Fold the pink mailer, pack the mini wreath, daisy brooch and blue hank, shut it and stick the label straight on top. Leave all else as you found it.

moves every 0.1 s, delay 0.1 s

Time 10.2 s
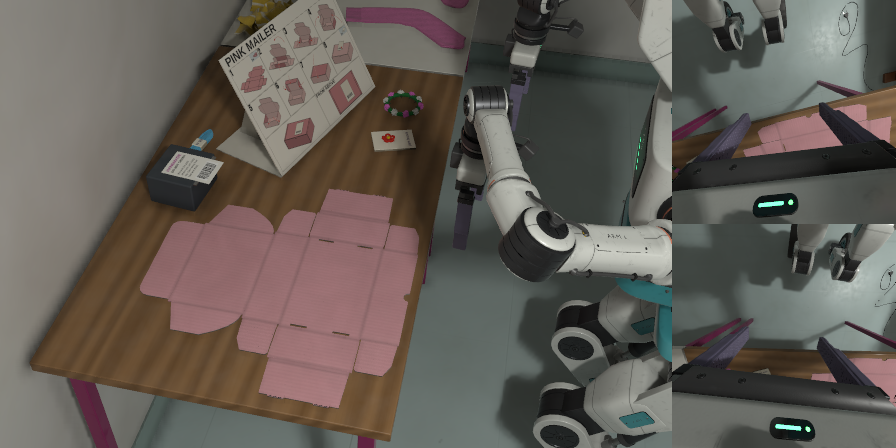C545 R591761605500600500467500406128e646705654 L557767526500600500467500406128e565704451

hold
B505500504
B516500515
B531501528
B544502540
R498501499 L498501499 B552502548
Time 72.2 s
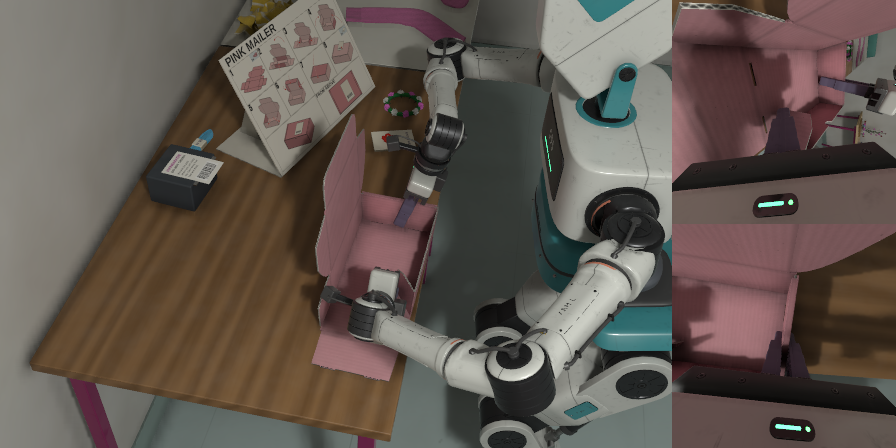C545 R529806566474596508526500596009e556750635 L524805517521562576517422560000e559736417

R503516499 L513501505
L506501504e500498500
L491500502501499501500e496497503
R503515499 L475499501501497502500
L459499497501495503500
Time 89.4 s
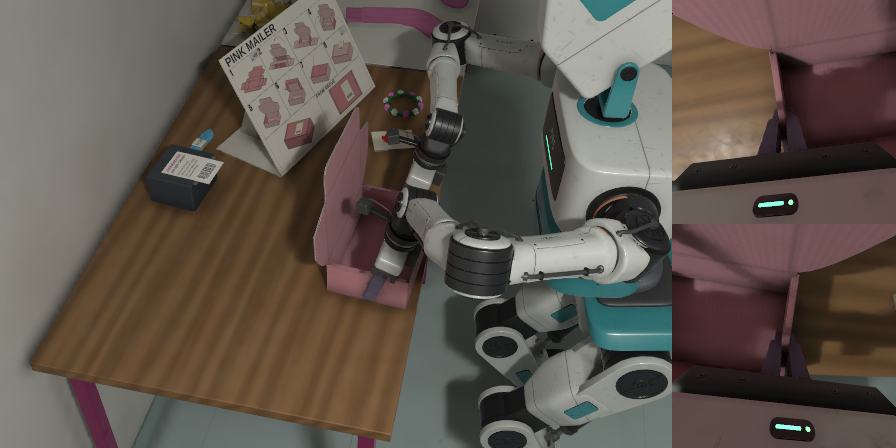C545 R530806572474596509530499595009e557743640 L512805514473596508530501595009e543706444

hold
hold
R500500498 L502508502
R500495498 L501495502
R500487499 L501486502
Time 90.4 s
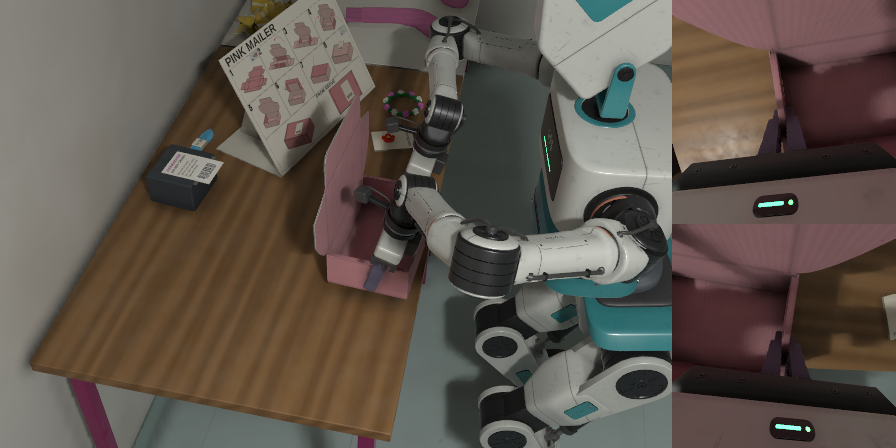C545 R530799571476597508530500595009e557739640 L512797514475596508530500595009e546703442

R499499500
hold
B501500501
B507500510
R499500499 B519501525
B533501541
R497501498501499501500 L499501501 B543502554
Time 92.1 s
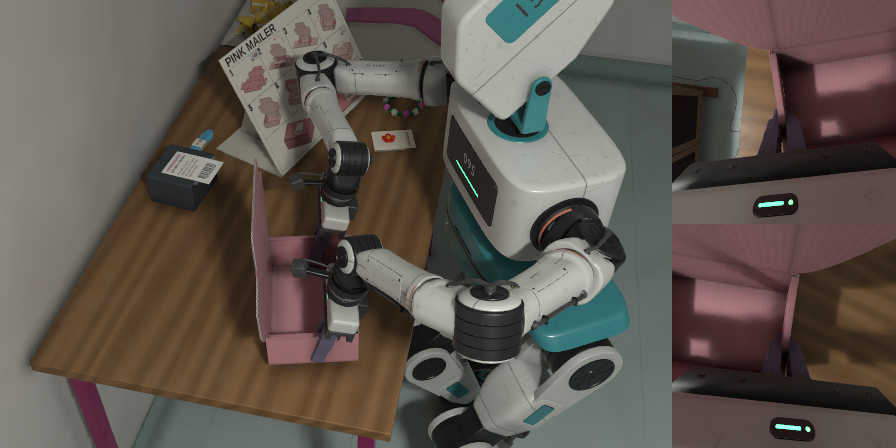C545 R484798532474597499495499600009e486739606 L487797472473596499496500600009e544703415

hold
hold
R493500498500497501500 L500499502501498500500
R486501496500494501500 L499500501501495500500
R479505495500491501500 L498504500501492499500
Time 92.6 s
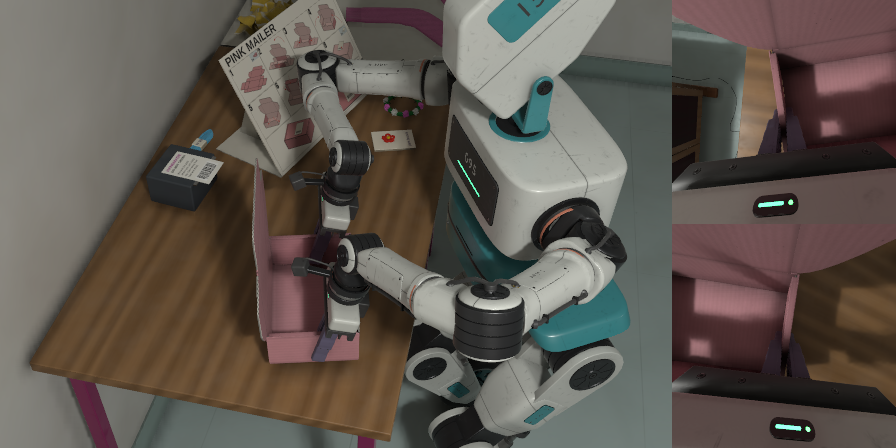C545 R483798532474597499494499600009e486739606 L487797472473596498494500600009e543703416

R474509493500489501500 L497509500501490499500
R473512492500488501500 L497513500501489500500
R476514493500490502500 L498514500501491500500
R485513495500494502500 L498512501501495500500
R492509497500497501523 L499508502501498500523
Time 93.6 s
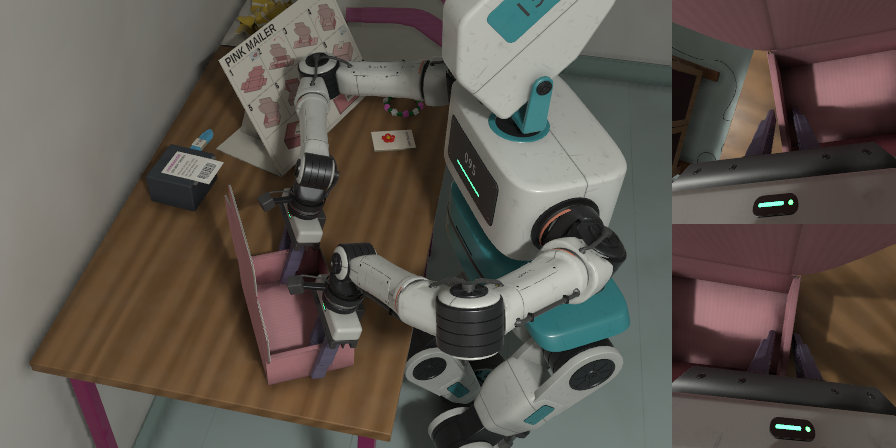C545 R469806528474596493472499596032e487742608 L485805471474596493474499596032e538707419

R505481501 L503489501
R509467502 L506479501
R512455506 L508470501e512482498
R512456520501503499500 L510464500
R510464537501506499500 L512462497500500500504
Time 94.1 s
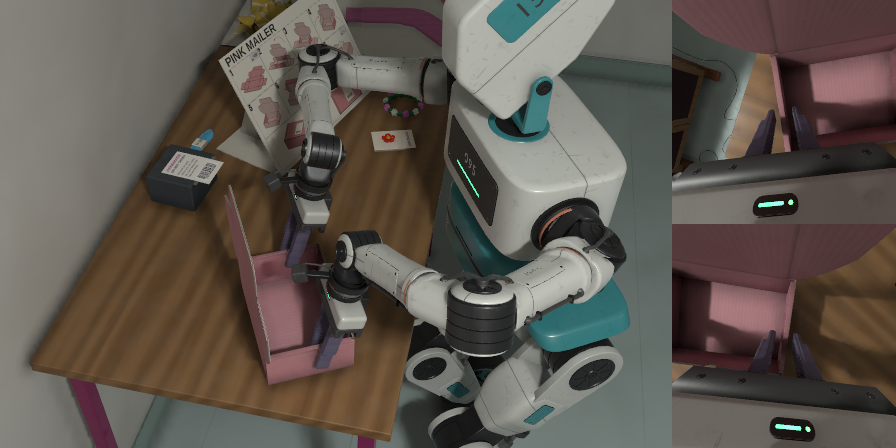C545 R472792529474596493472499596032e486736609 L487796472474596494474499597032e542702417

R509471547500507498500 L513463488500499502500
R508476552500508498504 L514467479501499503507
R508479554501509498500e527487543 L515471474501500504500
R508480554502509498500 L517476470501500504504
R509481555501510497500 L518485467501500505500e548510474
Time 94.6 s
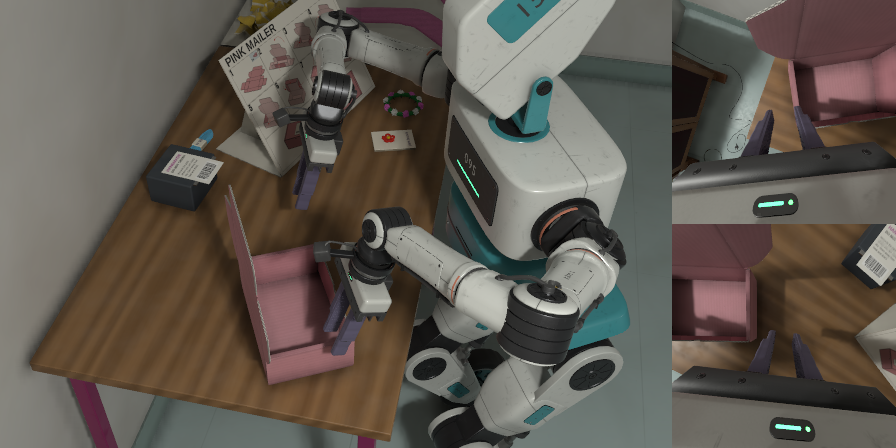C545 R477776555475597497486500599033e497728630 L495777463469595495473497596039e559696408

R509482555501510497500 L519495466501500506500
R509483556502511498500 L518503468500499505500
R510484556502511498503 L515508472500499504500
R511486556501512497500 L510508481500500503500
R511487557502513497500 L507505489
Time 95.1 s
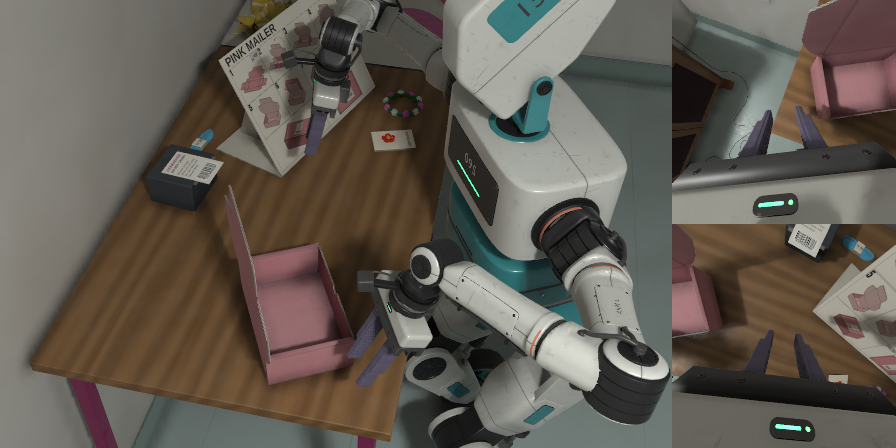C545 R483766585479598502505498600039e518726650 L505774446459591497474492596043e585708395

R512490558502514498500 L503503495
R514494557502516498504 L501501498500500500500
R517499557503519498500
R519504556504522499500 L500500500
R521511554505526500500e552495506
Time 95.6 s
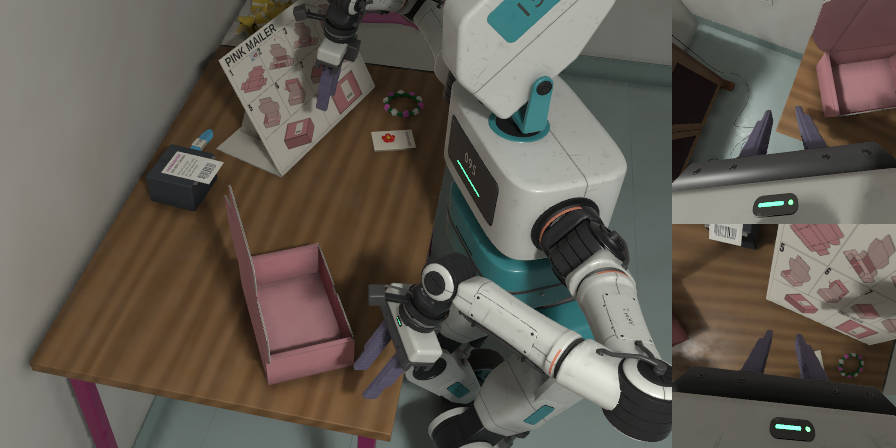C545 R490761616485598510534495594043e544728661 L507776443458591497474491596043e590712394

R523517553507531502500e557483502
R525520550508534503500e558470496
R525521547509536504500e550461490
R525523544510537505500
R526525540510536506500
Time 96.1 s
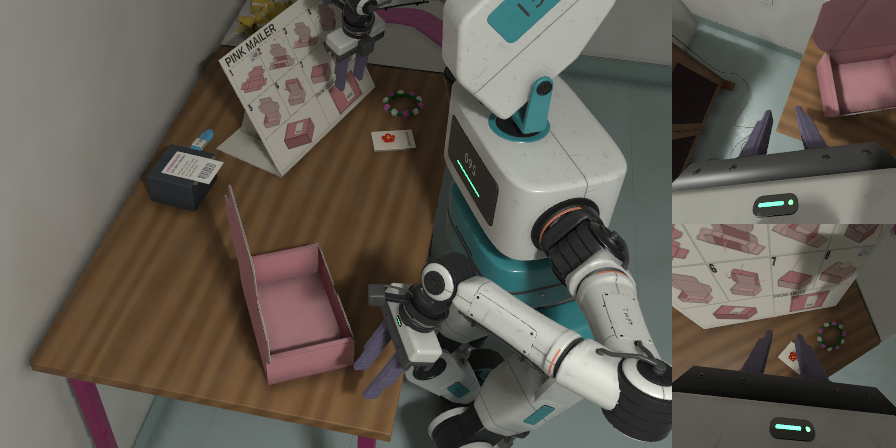C545 R503771645493595529581489557043e574717660 L507776443458591497474491596043e590712394

R525526537510536506500
R525526535510536506503
R525526532510535506500
R524524528509533506500e497499500
R517518521507525504500e495503502
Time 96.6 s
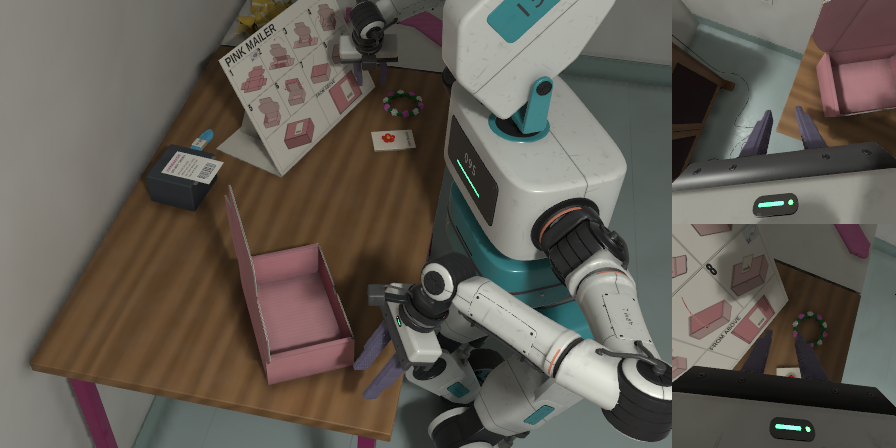C545 R518785666510588546599495489043e581710657 L507776443458591497474491596043e590712394

R510511513505516503500
R505505506503508501500
R502501501
R500500500500500500500
R500500500
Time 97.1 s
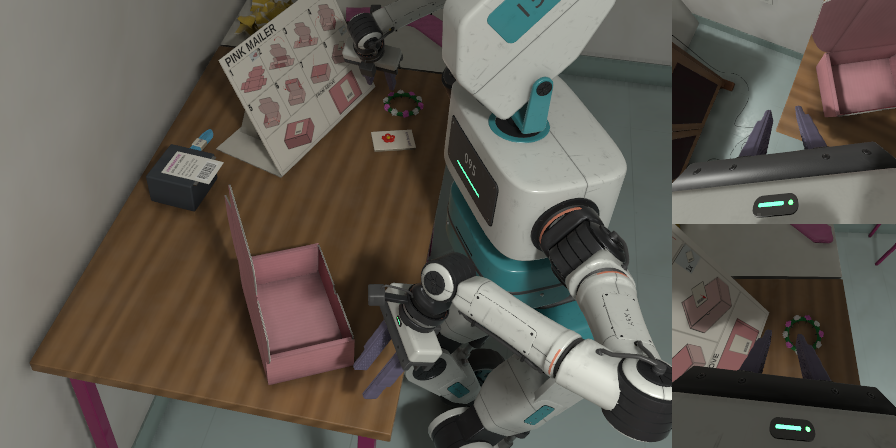C545 R523791672520585549592501462046e579711658 L507776443458591497474491596043e590712394

hold
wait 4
L501500499
hold
L500500500
hold
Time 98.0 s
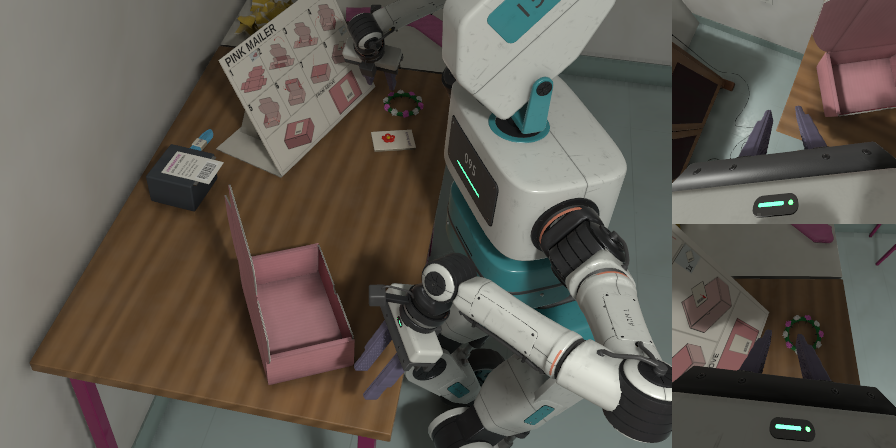C545 R523791672519585549593501462046e579711658 L507776443458591497474491596043e590713394

R500501500500501500500
R502507504500505500500
R505514509500511500500
R507522515500517500500
R509527517500521500500
R508524514500517500500
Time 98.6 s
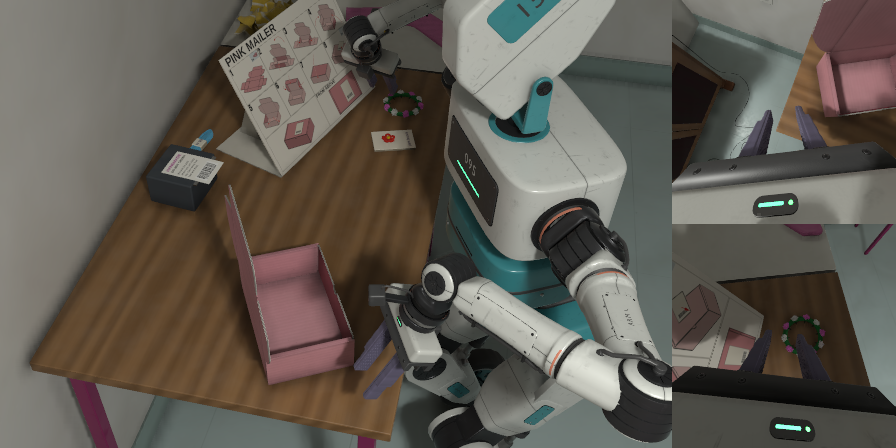C545 R525797676527585546585501448046e576712659 L507776443458591497474491596043e590712394

R506518510500510500500
R505513507500505501500
R504510505500501501497
R502505503
R501501501500500500500
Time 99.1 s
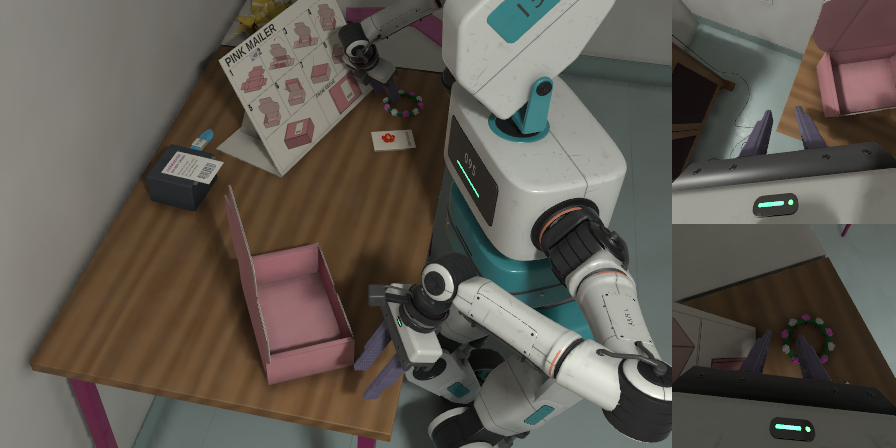C545 R529807682535585540574501433046e571714660 L507776443458591497474491596043e590712394

R500500500500500500497
hold
R499500500500500500497
hold
R500500500500500500497
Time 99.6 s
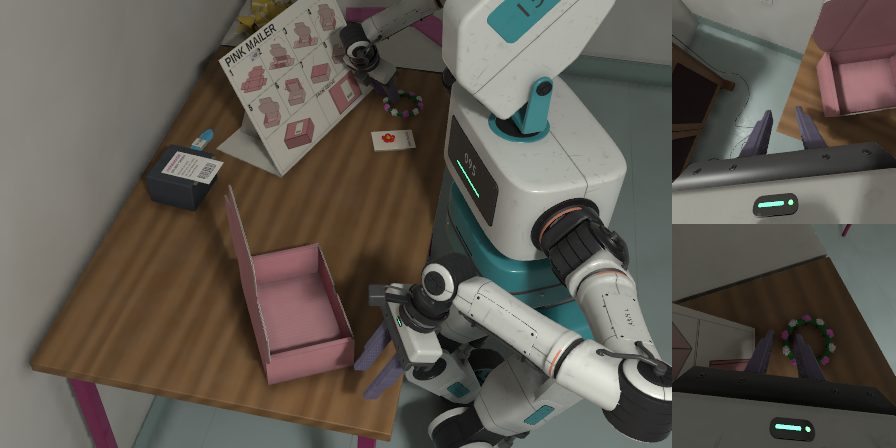C545 R529807682535585540574501433037e571714660 L507776443458591497474491596043e590712394

hold
R500500500500500500497
hold
R500500500500500500497
hold
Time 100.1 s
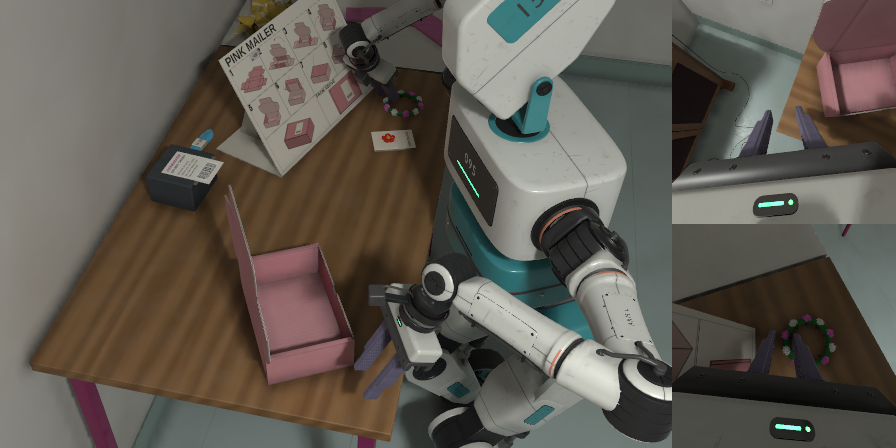C545 R529807682535585540574501433031e571714660 L507776443458591497474491596043e590712394

R500500500500500500497
hold
R500500500500500500497
hold
R500500500500500500497
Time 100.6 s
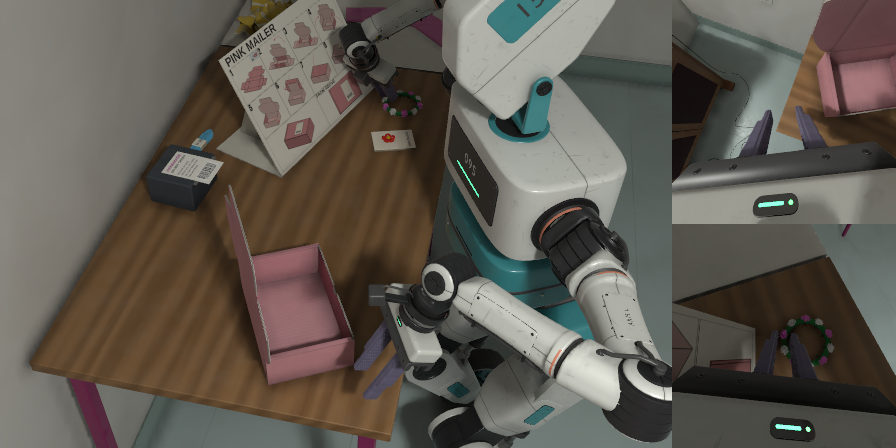C545 R529807682535585540574501433022e571714660 L507776443458591497474491596043e590712394

hold
R500500500500500500497
hold
R500500500500500500497
hold
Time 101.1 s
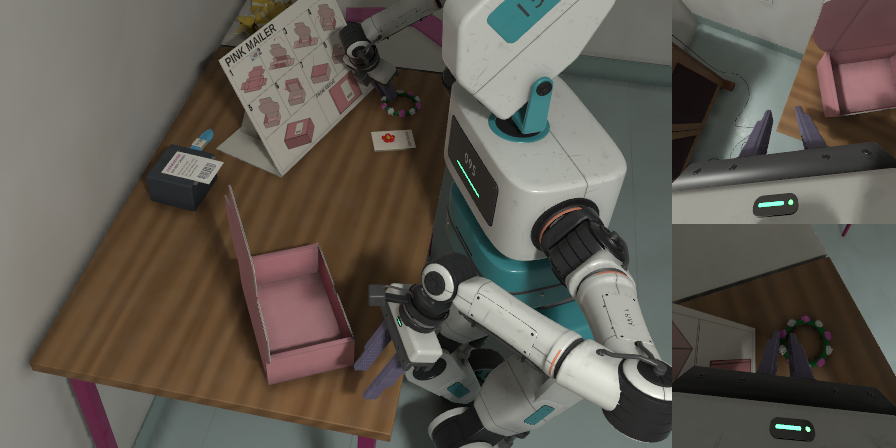C545 R529807682535585540574501433016e571714660 L507776443458591497474491596043e590712394

R500500500500500500497
hold
hold
R500498500
R500491500e506502500
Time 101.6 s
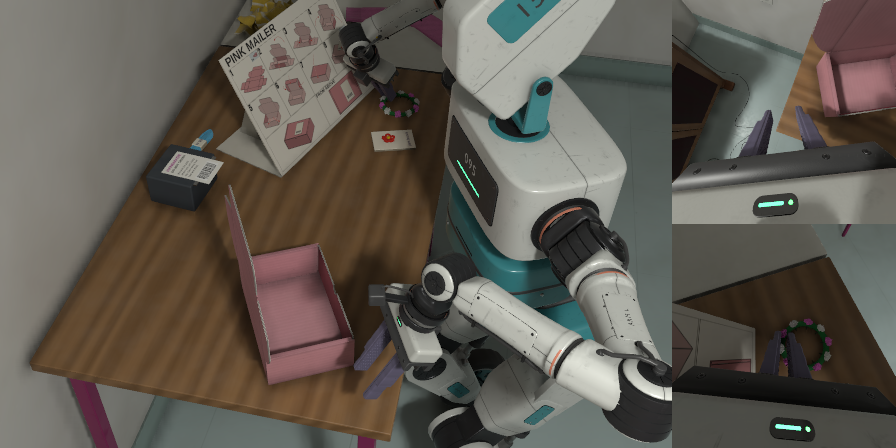C545 R529807682535585540574501433012e571714660 L507776443458591497474491596043e590712394

R499481498499498500500
R492470488495491499500
R484463475491482499500
R477468462487473498500
R474476454484467498500e500504500
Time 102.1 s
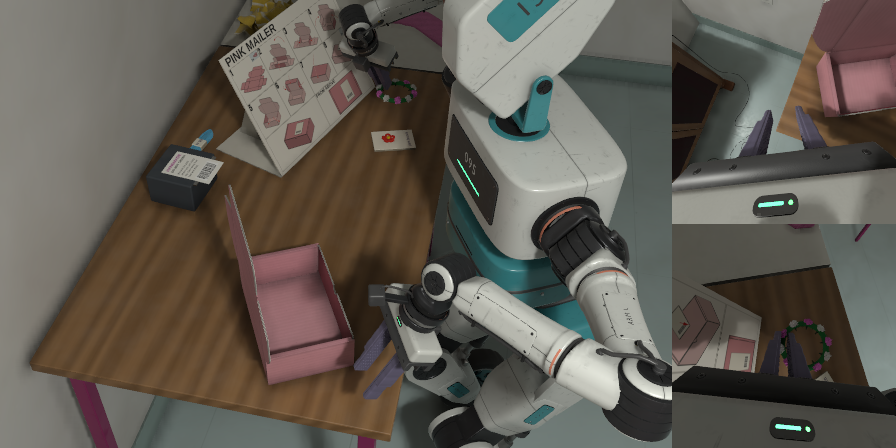C545 R524793674528589537586495449012e576713659 L507776443458591497474491596043e590712394

R472481449484465498500e495510503
R472482447485465499500e488510504
R473483445485466499500e484511506
R475485444486466500500e477512505
R475488444488466501500e473512505
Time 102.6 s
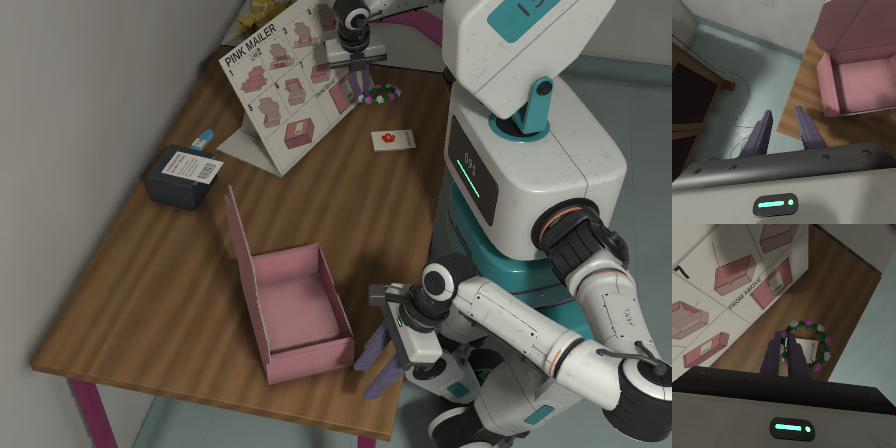C545 R509782645509597523598487516012e572717661 L507776443458591497474491596043e590712394

R476489443489467502500e469512504 L500500500
R477491442490468503500e465512502
R479494441491469504500e462513500
R481496441492470505500
R483497440493471506500
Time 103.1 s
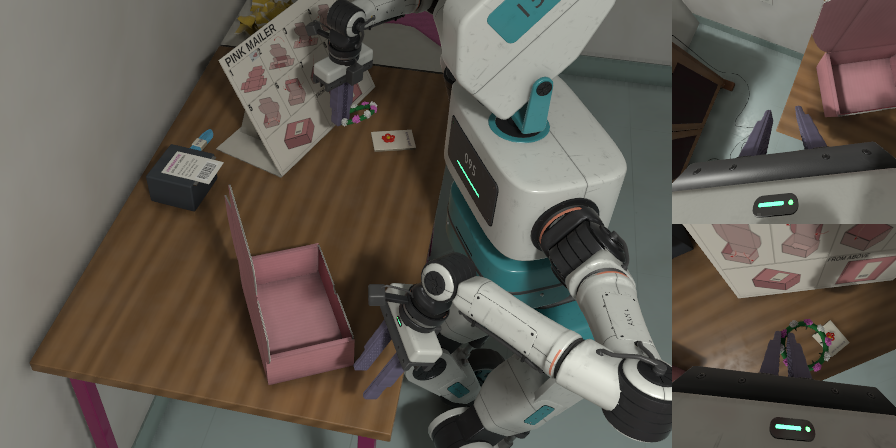C545 R496777613495600506569499572012e553724662 L507776443458591497474491596043e590712394

R485499440495473507500
R486501440496474508500
R487502440497475508500
R488503440498475508500e447512473
R488504440498476509500e451512469
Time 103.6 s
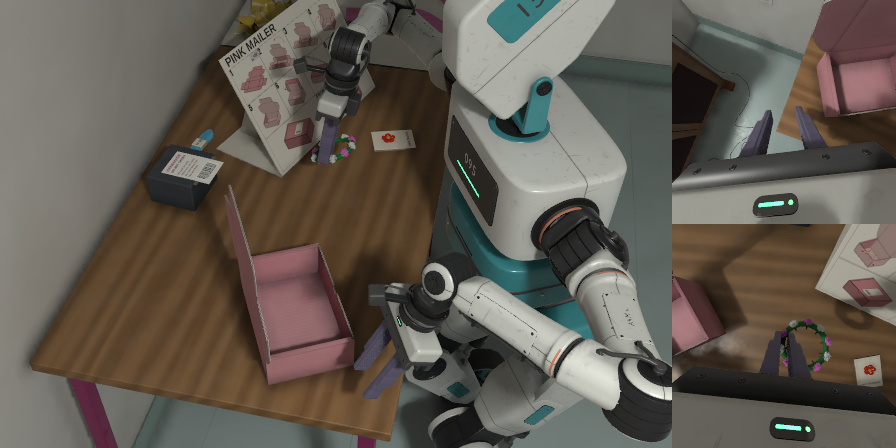C545 R488777580481598493523512597012e526731655 L507776443458591497474491596043e590712394

R488504440498477509500e454510464
R489505440499477509500
R489505440499477510500
R490505440499477510500
R490506440499477510500
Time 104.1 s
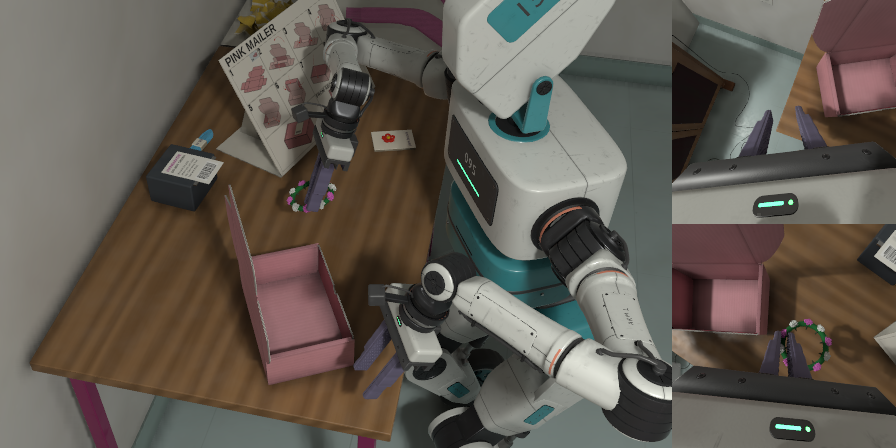C545 R482779546471594480476513596012e500738634 L507776443458591497474491596043e590712394

R490507440500478511500
R490507440500479511500
R490506441499479510500
R491506446499480510500
R494505459500485508500e493501475
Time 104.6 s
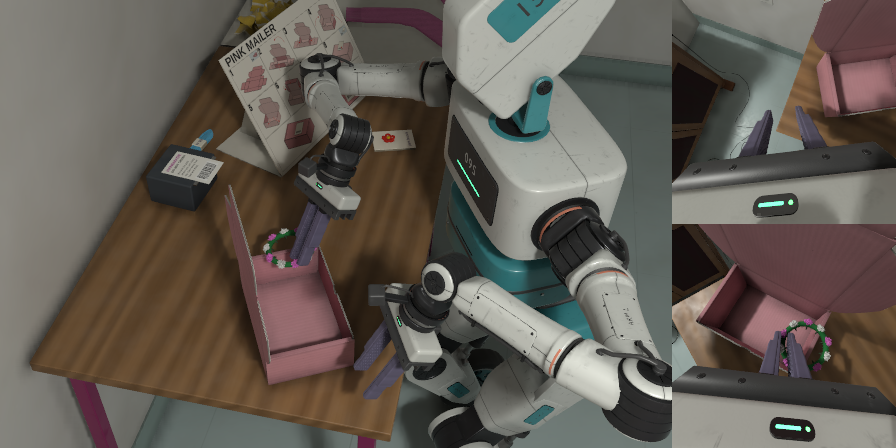C545 R477783512464587467437504577012e487743608 L507776443458591497474491596043e590712394

R496504474500491505500
R497502488499496503500
hold
R499500501
hold
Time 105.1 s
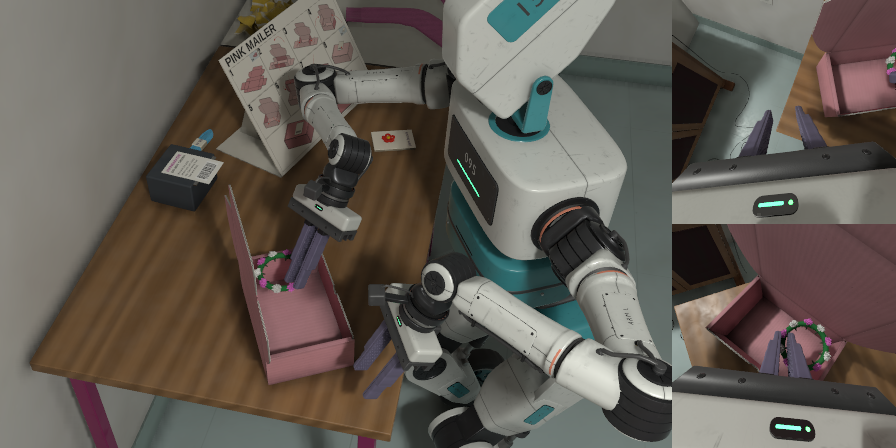C545 R476784502462584462428499569012e485743600 L507776443458591497474491596043e590712394

hold
hold
R500508500
R500518500
R499530500
R499538500
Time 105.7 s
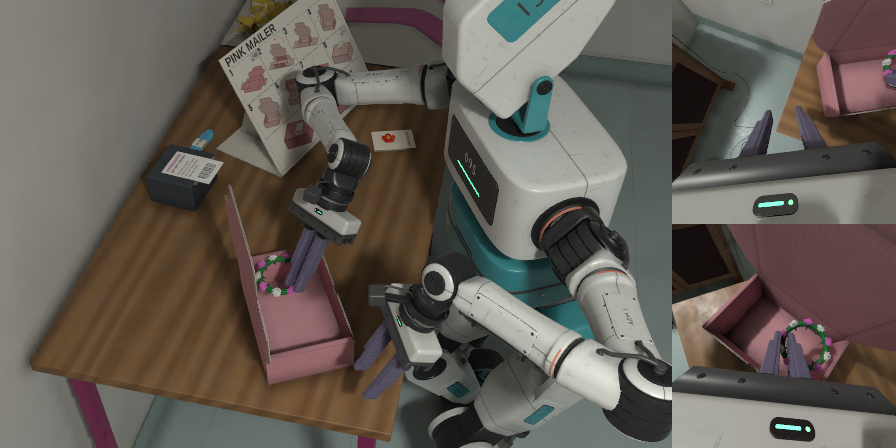C545 R476788502462584462428499569012e486746600 L507776443458591497474491596043e590712394

R500535500
R500526500
R500518500
R501513500500500500514
R500507500
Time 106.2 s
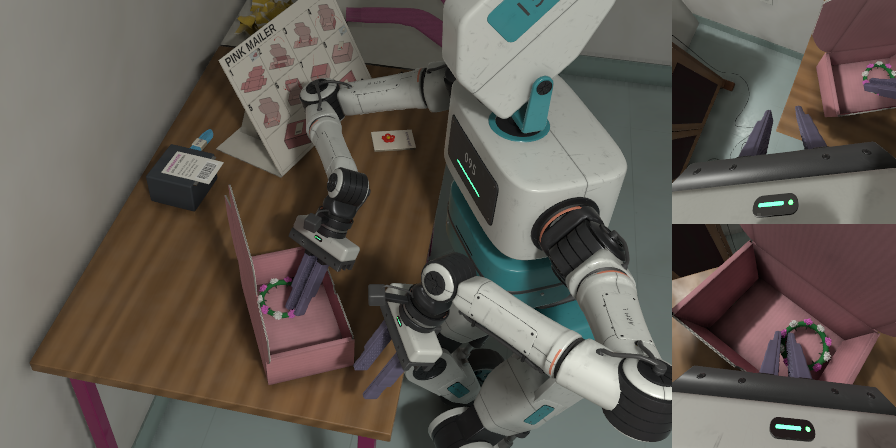C545 R475804502462584462428499569012e488754602 L507776443458591497474491596043e590712394

hold
hold
hold
hold
R500498500
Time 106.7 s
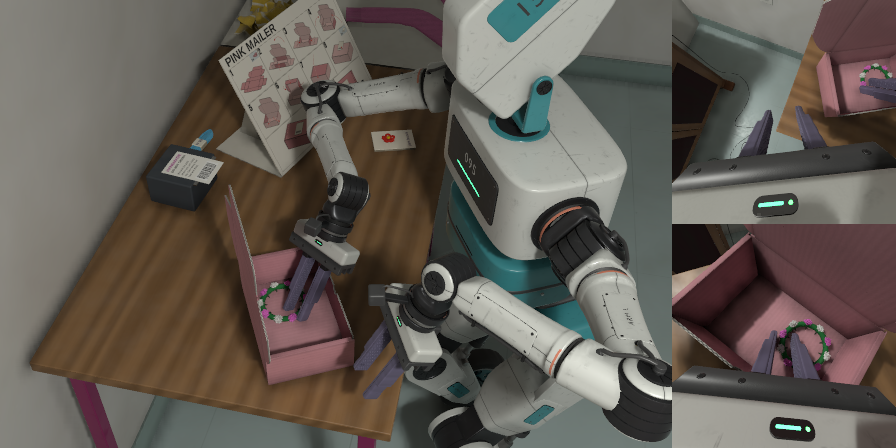C545 R475806502462584462428499569026e489755602 L507776443458591497474491596043e590712394

R500490500
R500480500
R501465500e493480496
R501454503501501499508e492474495
R502460519503504492500e496476505
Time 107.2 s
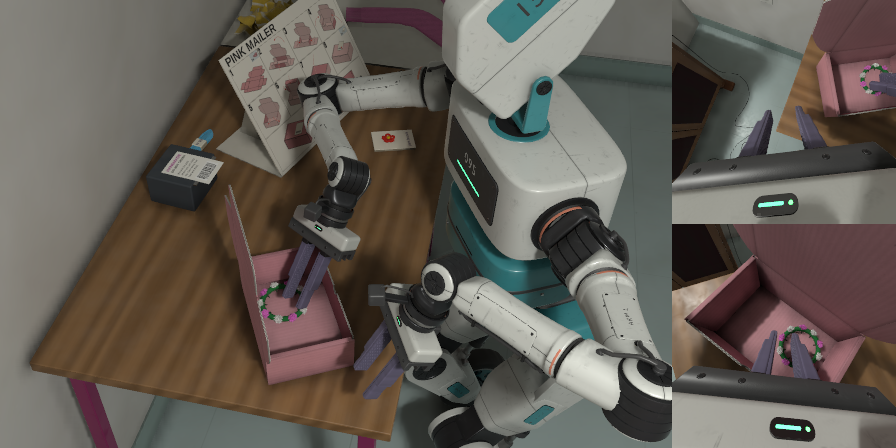C545 R475794503462584462428499569026e487750602 L507776443458591497474491596043e590712394

R504473538505508485518e501480520
R505485552507512481500e505485529
R508493558508513479527e509489533
R510496560508513479500
R511497561508513481510
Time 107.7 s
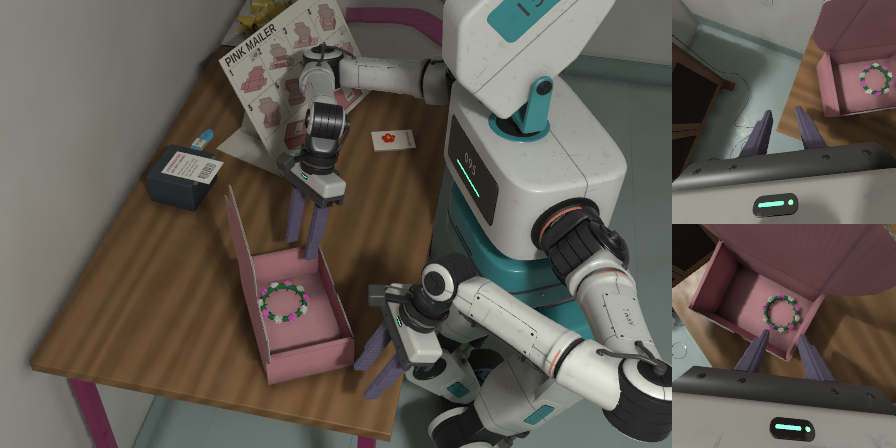C545 R479783527485596477444511582054e488740613 L507776443458591497474491596043e590712394

R512498561508512482500
R513498561507511483510
R515499560507510486500
R517501559507508488509
R519502558507507490500
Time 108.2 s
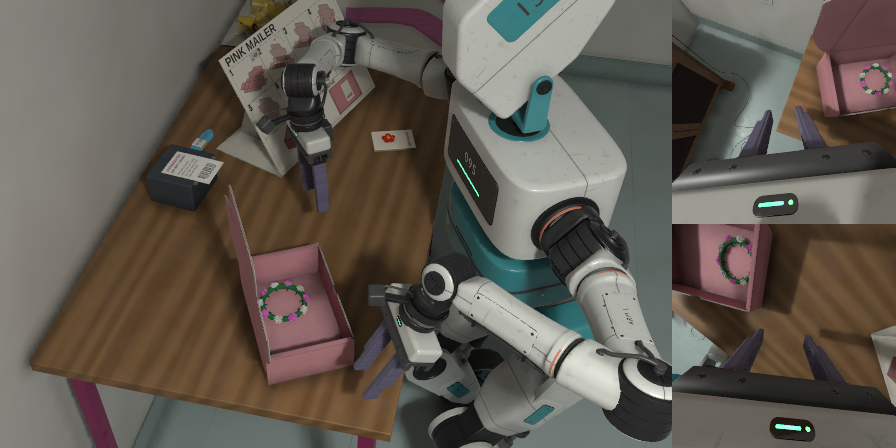C545 R486781560511599489465514593083e500738633 L507776443458591497474491596043e590712394

R521503557506506492508
R523505556506505493500
R524506555505504494500
R525506553505503494500
R527507552505503495505
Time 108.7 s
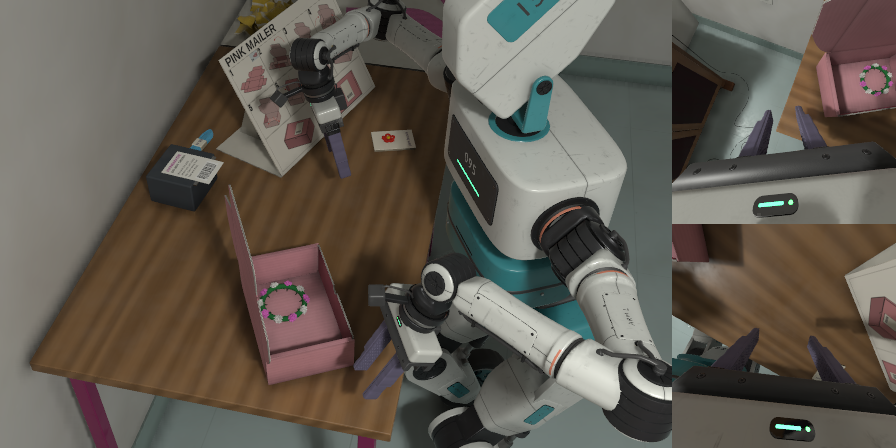C545 R498783591523597497476509597091e521733652 L507776443458591497474491596043e590712394

R528508552504504495500
R528507552504503495500
R528508551504503496500e551485509
R529508549504503496503e551484505
R529508548504502497500e547484500
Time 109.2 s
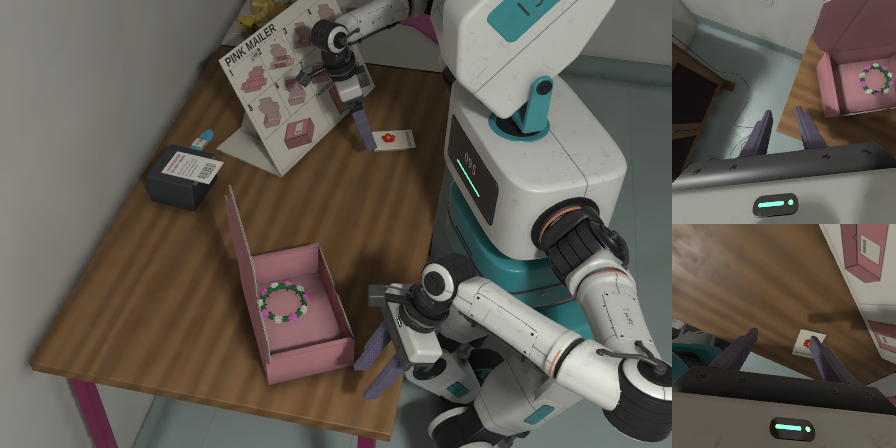C545 R514788620532595502483504599099e551724662 L507776443458591497474491596043e590712394

R527508545504502497500
R520506534503502497500
R513504522
R506502510
R501500503501500500500
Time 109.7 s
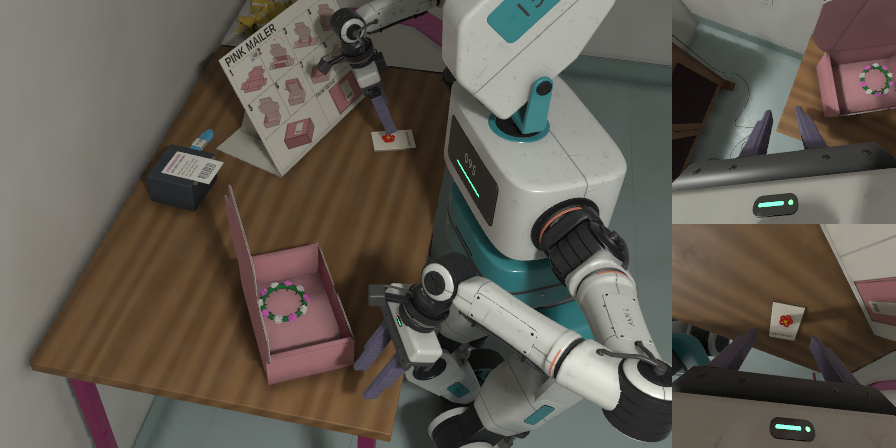C545 R526791638536593505487500599099e570717661 L507776443458591497474491596043e590712394

hold
hold
R502507499
R504516499
R506524500500501500500
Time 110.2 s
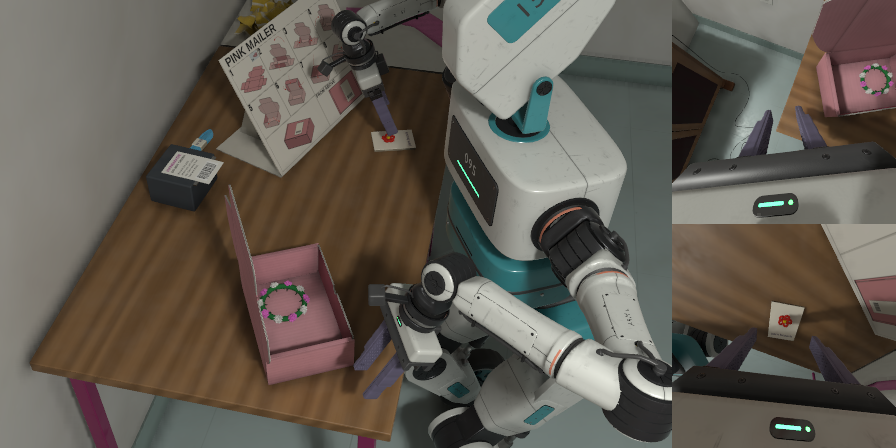C545 R526793638536593505486500599099e571716661 L507776443458591497474491596043e590712394

R507529500
R507526501
R505519501e499502500
R504513500e502504501
R504510500500500500497e502501501
